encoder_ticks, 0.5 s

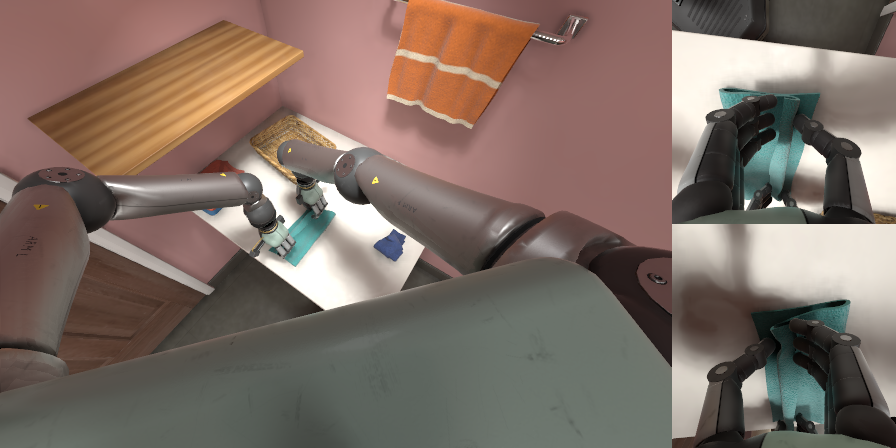R joints 70 -15 -136 21 -57 27 -82, 611 -44 30, -5 -4 -100, -73 -68 6, 20, tips 0 -19 145, 23 15 146, 0 18 147, -23 17 146. L joints 76 18 -119 83 -54 -7 19, 483 94 36, -3 -4 -100, 73 68 -5, 21, tips 0 20 145, 23 -17 146, 0 -18 146, -23 -16 147. Torso joints 889. Base. Camera 120 -14 797, 47 -11 -88, -24 -97 0
2842,1880,503,2283,1397,2361,1117,20,0,-19,145,23,15,146,0,18,147,-23,17,146,2915,2254,696,2993,1432,1968,2259,21,0,20,145,23,-17,146,0,-18,146,-23,-16,147,889,0,0,2048

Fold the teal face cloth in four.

2877,1886,544,2308,1367,2345,1109,23,0,-22,145,23,19,147,0,20,147,-23,20,146,2949,2285,708,3033,1406,1976,2262,22,0,21,145,23,-18,147,0,-19,147,-23,-19,147,889,0,0,2048
